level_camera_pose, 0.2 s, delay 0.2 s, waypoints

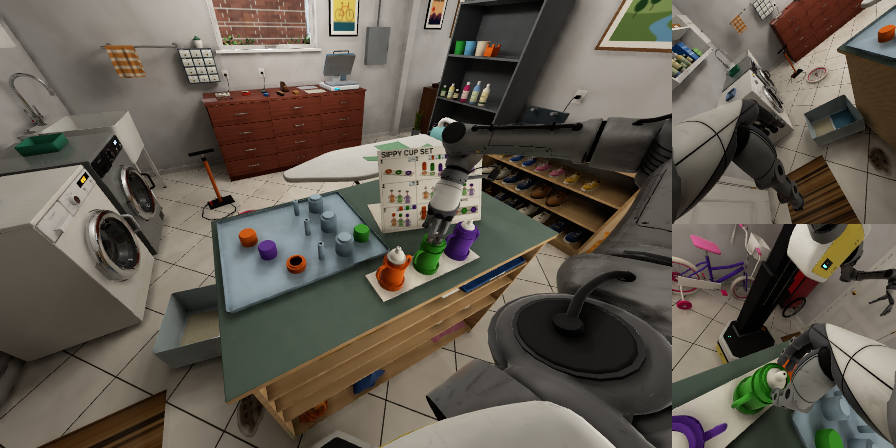R 286 431 467, -2 100 0, -54 -1 -84, 37, tips 14 25 133, 25 79 135, 7 78 135, -11 44 70. L -635 327 8, 0 100 0, 46 0 -89, 104, tips 9 10 133, 25 -112 135, 6 -113 135, -11 -113 131. Base. Head -27 40. Camera 578, 0 65 76, 100 0 0
R571608367498600500446499416037t500500500i500500500m500500500r500500500 L341582252500600500546500411104t500500500i500500500m500500500r500500500 B500500500 E500500

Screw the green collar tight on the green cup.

R571608367500600499514499401046t499495500i500503500m500504500r500501502 E502500
